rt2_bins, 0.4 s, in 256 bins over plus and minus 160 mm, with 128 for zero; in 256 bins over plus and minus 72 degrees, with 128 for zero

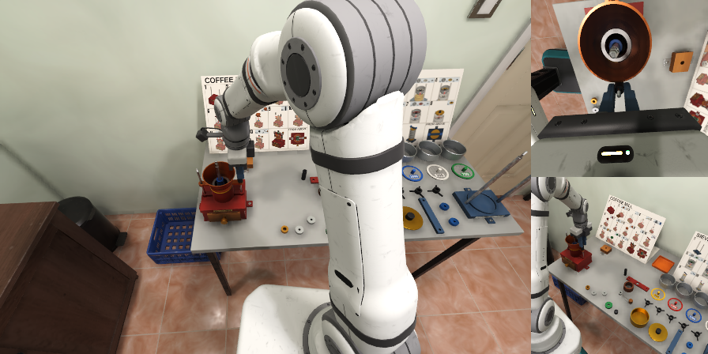R 460 270 178, 0 0 -100, 99 14 0, 15. Base. Camera 0 156 731, 63 5 -78, 8 -100 0

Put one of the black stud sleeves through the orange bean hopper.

0 128 128 127 128 128 128 239 128 128 128
